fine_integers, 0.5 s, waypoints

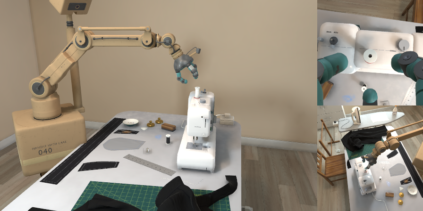R 519 659 411, 33 45 -83, 44 -85 -28, 62, tips 0 -42 120, 35 20 119, -36 21 119. Camera 1688 -200 732, -83 47 -32, 49 87 -1
51939,65868,41085,-26270,-5369,-6107,6223,0,-4246,11959,3546,2047,11928,-3563,2057,11919

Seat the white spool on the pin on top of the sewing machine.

50642,64181,46043,-26254,-5365,-6127,6978,0,-4574,11953,3951,2261,11921,-3911,2238,11912
